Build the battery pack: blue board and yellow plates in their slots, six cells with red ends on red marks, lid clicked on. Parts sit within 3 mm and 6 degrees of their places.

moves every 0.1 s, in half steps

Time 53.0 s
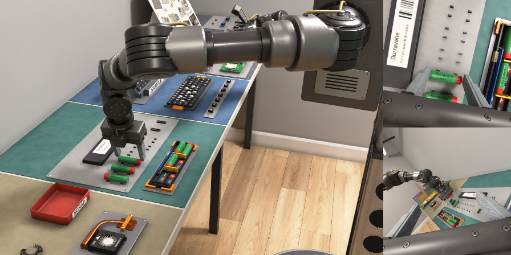C529 R512627609422507438445539574110e616649680 L454686539510595531596500470064e475585474

L500498500500500500490
L500490500500500500490
L500480500
L503468499502498501500
L505460498500494500500
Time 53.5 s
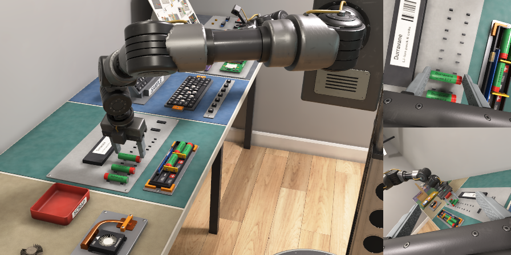C529 R512627609422507438445539574110e616649680 L454683539509595531596500471064e475583472

L512464499500486500500
L519476497500474500500
L531490494500456500500
L543496492500440500500
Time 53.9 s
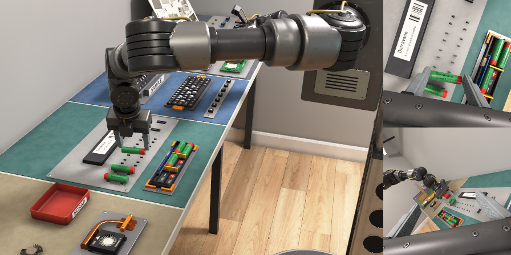C529 R512627609422507438445539574110e616649680 L457678539504595532599500488064e476581466

L552498492500430500500
L555500489500424500500
L557500490500422500500e501506494
L556500492501422498500e494498515
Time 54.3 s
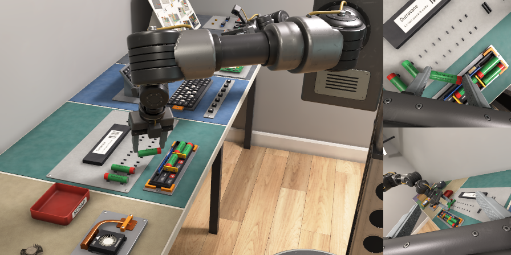C529 R512627608422507438445539574110e616649680 L468678536487595530592501538064e478583461

L555500494501422498500
L556500492500420500500
L554500491500424500500
L547500492500432500500
